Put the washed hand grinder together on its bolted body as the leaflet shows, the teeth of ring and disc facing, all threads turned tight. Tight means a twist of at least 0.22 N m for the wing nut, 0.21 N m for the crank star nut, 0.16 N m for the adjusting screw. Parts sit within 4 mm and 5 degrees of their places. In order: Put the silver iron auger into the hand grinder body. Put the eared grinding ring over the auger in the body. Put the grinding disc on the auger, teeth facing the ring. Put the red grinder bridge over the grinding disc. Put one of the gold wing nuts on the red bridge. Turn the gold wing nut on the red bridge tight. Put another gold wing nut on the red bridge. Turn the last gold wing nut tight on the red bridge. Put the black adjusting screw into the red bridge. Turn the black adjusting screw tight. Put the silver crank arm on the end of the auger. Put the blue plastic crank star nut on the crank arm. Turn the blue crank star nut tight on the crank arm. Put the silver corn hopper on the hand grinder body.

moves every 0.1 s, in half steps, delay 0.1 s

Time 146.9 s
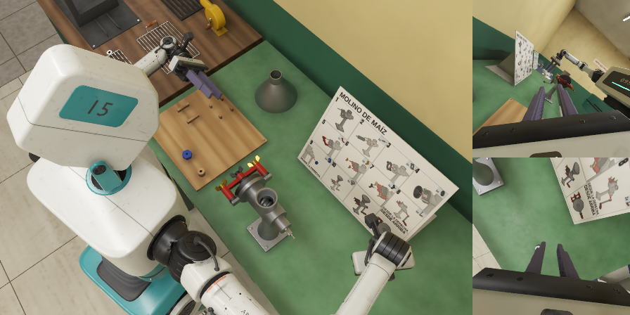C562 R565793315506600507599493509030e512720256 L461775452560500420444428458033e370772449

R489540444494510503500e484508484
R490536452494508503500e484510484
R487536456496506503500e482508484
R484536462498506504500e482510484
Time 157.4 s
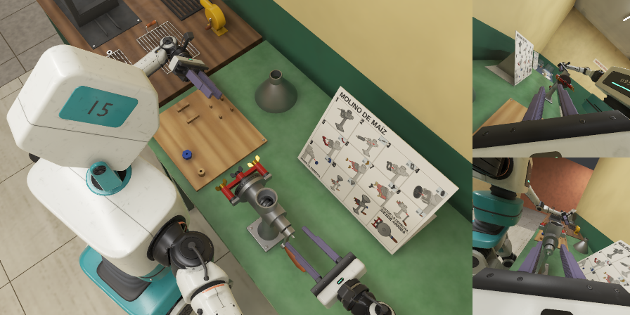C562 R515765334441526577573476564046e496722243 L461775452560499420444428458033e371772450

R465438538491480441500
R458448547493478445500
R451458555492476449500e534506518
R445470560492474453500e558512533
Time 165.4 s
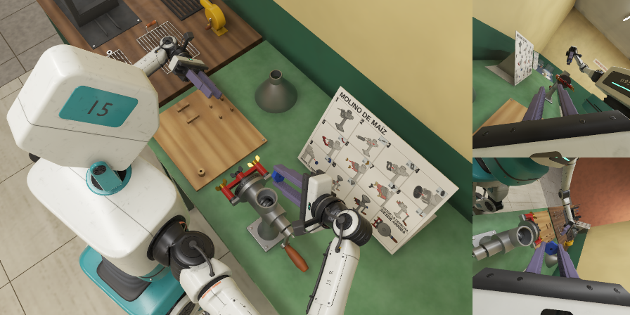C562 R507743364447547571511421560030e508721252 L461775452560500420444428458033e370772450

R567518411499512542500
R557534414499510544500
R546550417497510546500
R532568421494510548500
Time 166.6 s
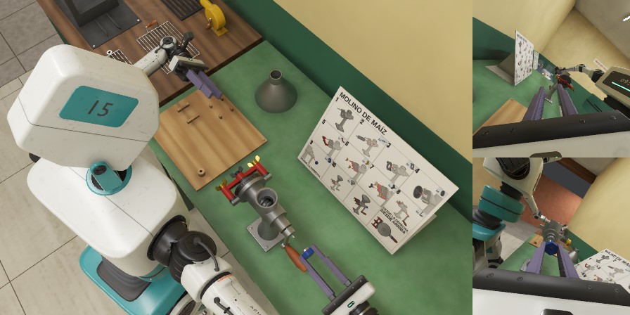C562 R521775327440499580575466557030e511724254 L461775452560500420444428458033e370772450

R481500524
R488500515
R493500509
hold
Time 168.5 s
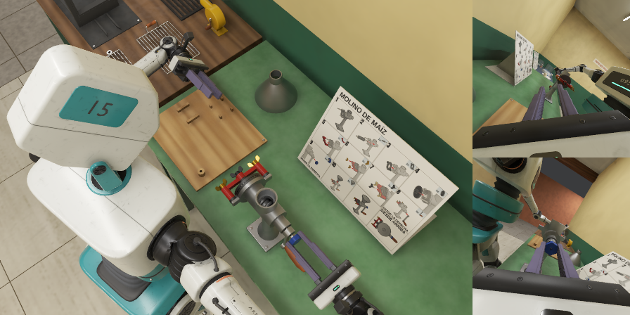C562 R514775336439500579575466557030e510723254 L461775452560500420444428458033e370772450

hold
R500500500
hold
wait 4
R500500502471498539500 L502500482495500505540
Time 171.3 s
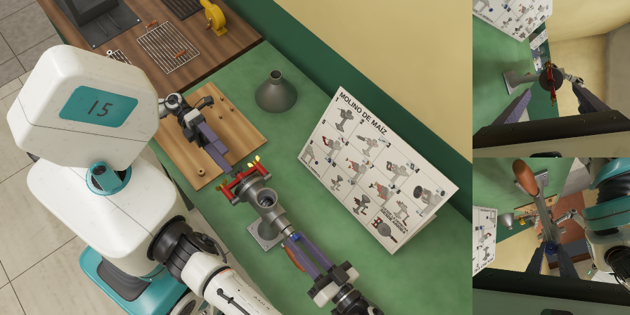C562 R514775336439500579432447448030e515716260 L471775392561500420500400500108e356784439

R498502502429500592500e502498502
R498502502429500590500
R498502502431500590500
R498502502429500592500
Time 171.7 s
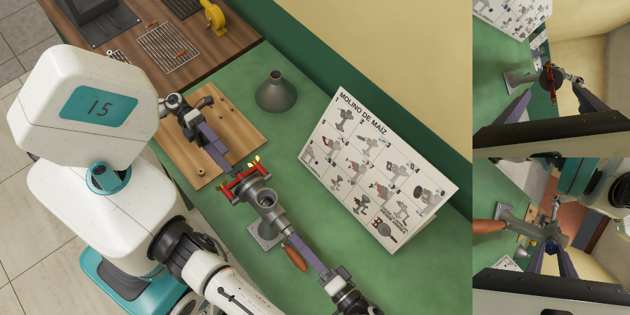C562 R514775336439500579488401491030e516715261 L471775392561500420499400500108e356784439

R498502502433500585514
R498502502459500554500
hold
hold
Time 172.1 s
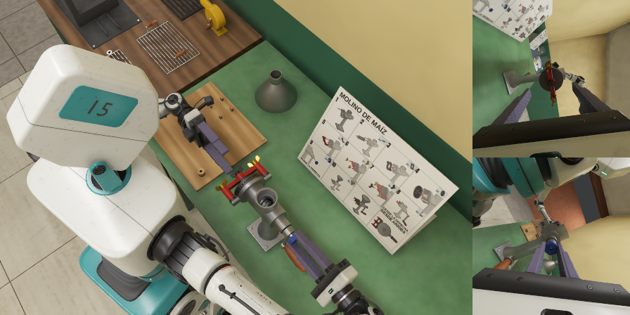C562 R514775336439500579543416533034e517714263 L471775392561500420500400500108e356784439

hold
hold
R502500498529500461500 L516500482500500502500
R504500497558500422500 L531500461
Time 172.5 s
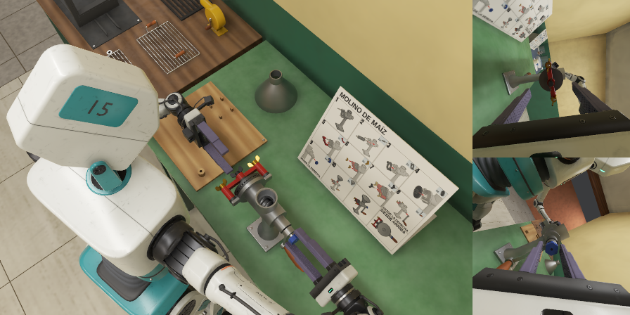C562 R513775337439500579541414531044e517714263 L472775392561500421500400500108e356784439

R502500498569500410500 L536500454
R500500500569500410500 L535502456
R500500500569500408500 L533502462
R500500500569500408500 L528500465
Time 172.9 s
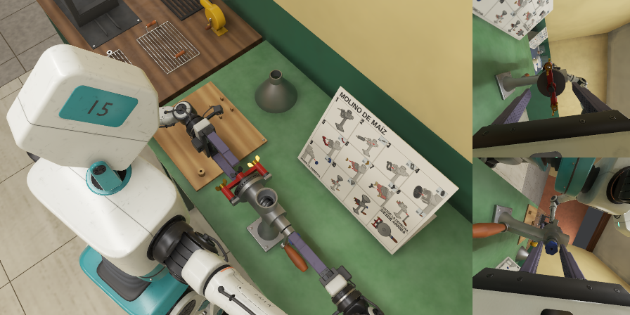C562 R514775336439500580476405482044e516715261 L479775382560500420500400500108e363786437

R500500500569500408500 L524500469
R500500500569500408500 L519500474
R500500500569500408500 L517500478
R500500500571500408500e493514489 L517500480
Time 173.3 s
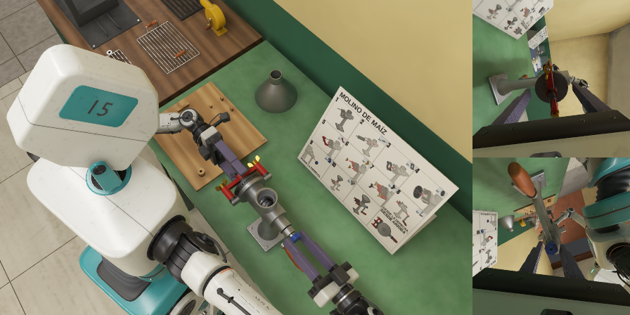C562 R514775336440500580426462444044e515715260 L484775375560500420500400500108e369787436

R500500500571500408500 L510500487
R500500500569500408500
R500500500569500408500
R500500500569500408500 L500502502500500500460
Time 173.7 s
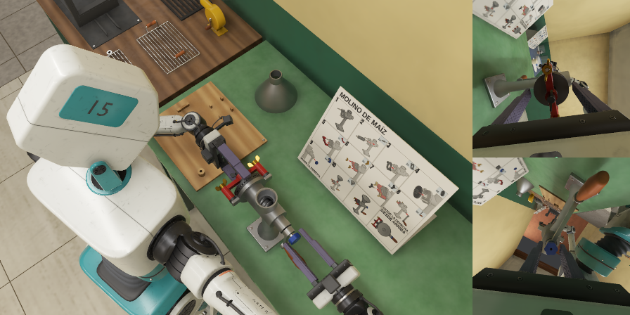C562 R514775336440500580429547447044e513717258 L486775373561500420500400500108e371787435

R500500500569500410500 L500500500500500500460
R500500500569500410500 L500500500500500500460
R500500500571500408500 L500500500
R500500500571500408500
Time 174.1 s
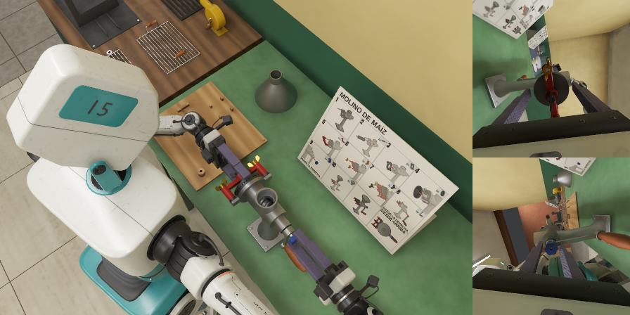C562 R514775336440500580483598487044e513719257 L486775373561500420500400500104e371787435

R500500500569500408500 L500500500500500500460
R500500500569500408500 L500502500500500500490
R500500500569500408500e493512491 L500502500500500500490
R500500500571500408500 L500500500500500500490
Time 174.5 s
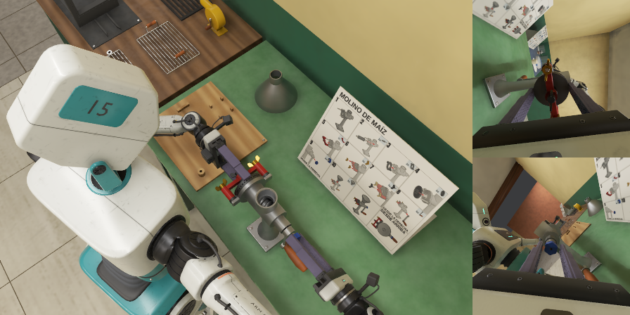C562 R514775336439500580549579537044e512720256 L486775373561500420500400500090e371787435

R500500500571500408500
R500500498565500415460
R500500500541500446460
R500500500514498482460
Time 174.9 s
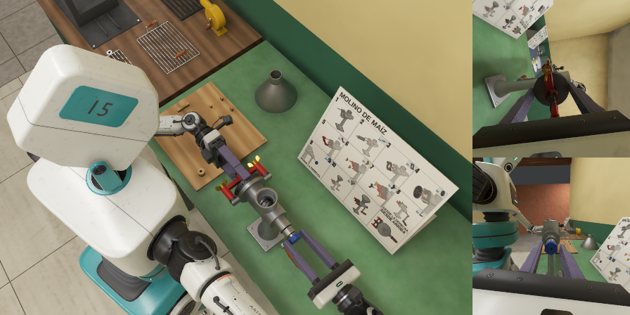C562 R514775336439500580579511560044e511722254 L486775373561500420500400500090e371787435

R500500500502498498462
hold
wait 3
R500500500469500539500 L500502500502500496500
R500500500440500577500 L500502500505500493500
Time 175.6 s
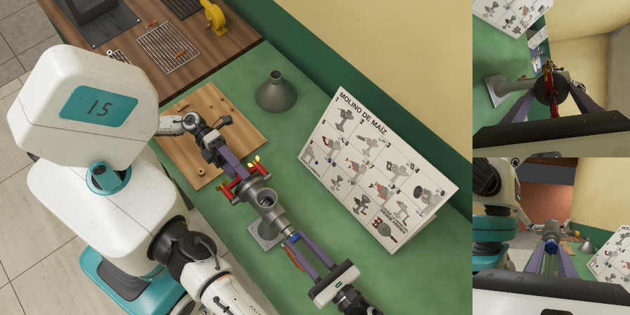C562 R514775336439500579579506561031e511722254 L486775373561500420500400500090e371787435

R500500500431500590500 L500502500507500491500
R500500500431500590500 L500502500507500493500
R500500500431500592500 L500502500505500495500
R500500500429500592500 L500502500505500495500
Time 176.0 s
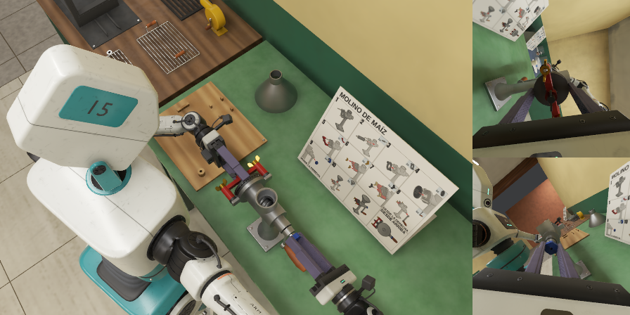C562 R514775336439500580552575540031e512720256 L486775373561500420495400496090e371788435

R502500500429500592500
R502500500431500592500
R502500502431500592500
R502500502429500592500e502498502
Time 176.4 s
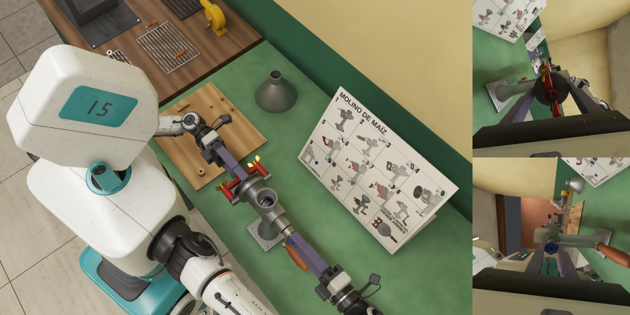C562 R514775336439500580488599491031e513718257 L486775373561500421492401494090e371788435

R502502500429500592500
R502502500431500592500
R500502500429500592500
R500502500429500592500
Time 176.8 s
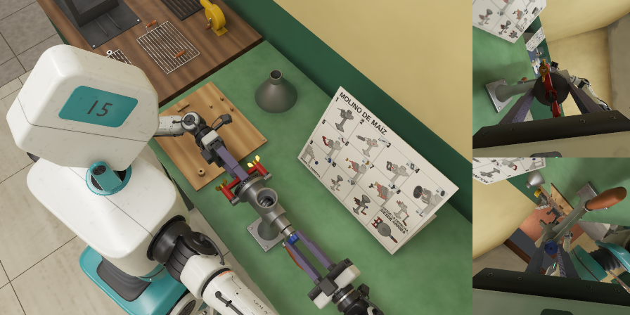C562 R514775336439500579432552448031e513718258 L486775373561500421492401494090e371788435

R500502500429502592500
R500502500429500590500
R500502500431500590500
R500502500429500592500
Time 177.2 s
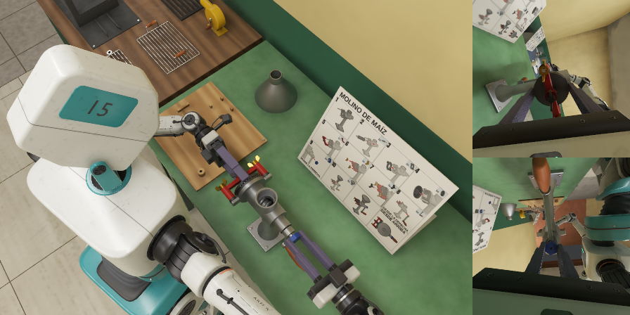C562 R514775336439500579425468443031e515716259 L486775373561500420492400494090e371788435

R500502500429500592500
R500502500429500592500e502498502
R500502500429500592500
R498502500429500590500
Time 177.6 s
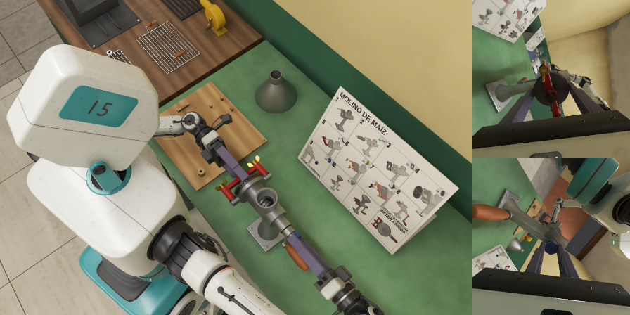C562 R514775336439500579472407478031e516715261 L486775373561500420492400494090e371788435

R498502500429500590500
R498500500433500585513
R500500500457500553500
hold
